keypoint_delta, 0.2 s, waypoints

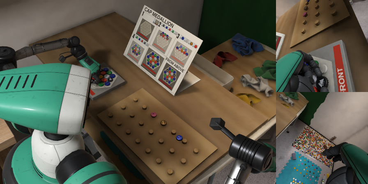R 297 688 410, 0 100 0, 82 0 57, 96, tips 15 -12 123, 21 106 124, 4 106 125, -13 107 122, -28 104 102. L -231 1027 1121, -1 100 1, -85 -2 52, 13, tips 17 -27 107, 17 -65 108, 7 -44 66, -10 -41 59, -21 -41 54. Base. Camera 1914, 0 70 71, 100 0 0

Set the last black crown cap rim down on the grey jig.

L500499500496501502504501498t500501500i500499500m500500500r500500500l501500500 B500500500
